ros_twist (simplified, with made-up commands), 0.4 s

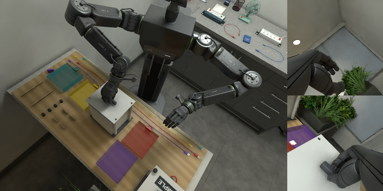R 508 -142 234, 4 0 -100, 97 -24 4, 8, tips 12 28 104, 18 49 105, 3 48 105, -11 46 102, -23 45 92. L 546 147 280, 75 -44 -50, -43 25 -86, 26, tips 13 -20 104, 17 -59 105, 3 -58 105, -10 -59 102, -23 -61 92. Base. Camera 890 41 1010, -52 -4 -85, -30 94 14

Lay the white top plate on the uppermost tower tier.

right_twist: {linear: {x: -0.003, y: 0.001, z: -0.026}, angular: {x: 0.00, y: 0.00, z: 0.00}}
right_gripper: {position: 0.000}
right_thumb: {thumb_x: 0.000, thumb_y: 0.000, thumb_z: 0.000}
right_index: {index_x: 0.000, index_y: 0.000, index_z: 0.000}
right_middle: {middle_x: 0.000, middle_y: 0.000, middle_z: 0.000}
right_ring: {ring_x: 0.000, ring_y: 0.000, ring_z: 0.000}
right_little: {little_x: -0.001, little_y: -0.003, little_z: -0.002}
left_twist: {linear: {x: -0.001, y: 0.000, z: 0.001}, angular: {x: 0.00, y: 0.00, z: 0.00}}
left_gripper: {position: 0.026}
left_thumb: {thumb_x: 0.000, thumb_y: 0.000, thumb_z: 0.000}
left_index: {index_x: 0.000, index_y: 0.000, index_z: 0.000}
left_middle: {middle_x: 0.000, middle_y: 0.000, middle_z: 0.000}
left_ring: {ring_x: 0.000, ring_y: 0.000, ring_z: 0.000}
left_little: {little_x: 0.000, little_y: 0.000, little_z: 0.000}
cmd_vel: {linear: {x: 0.000, y: 0.000}, angular: {z: 0.000}}
